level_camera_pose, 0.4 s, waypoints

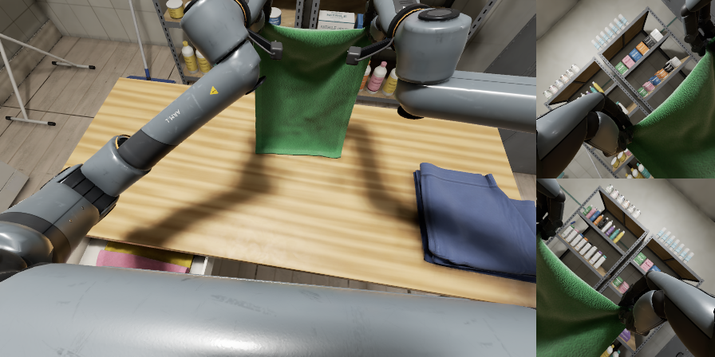R 207 309 505, 8 82 57, -1 -57 82, 1, tips 16 42 121, 25 59 125, 6 60 126, -13 52 121. L -17 316 538, 8 83 56, -26 56 -79, 0, tips 19 -44 120, 25 -62 125, 6 -59 125, -13 -54 121. Base. Head 5 62. Camera 1482, 0 88 47, 100 0 0
R552577376508582557499443582001t500500500i500500500m500500500r500500500 L496579384508583556474556421000t500500500i500500500m500500500r500500500 B500500500 E500500

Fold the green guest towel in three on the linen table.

R553562386509576565498435576000t504521490i498481492m500489495 L497564394510577563475563427000t501482491i499519493m500508496r500499500 E499500
